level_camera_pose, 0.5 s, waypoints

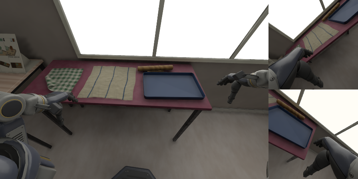R 449 415 359, 0 100 0, 12 0 99, 96, tips 15 -12 123, 21 106 124, 4 106 125, -13 107 122, -28 104 102. L -290 426 257, 0 100 0, -12 0 -99, 96, tips 15 12 123, 21 -106 124, 4 -106 125, -13 -107 122, -28 -104 102. Base. Camera 1386, 0 74 67, 100 0 0
R612604340500600500512500599096t500500500i500500500m500500500r500500500l500500500 L427607314500600500488500401096t500500500i500500500m500500500r500500500l500500500 B500500500

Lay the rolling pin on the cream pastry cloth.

R612616340
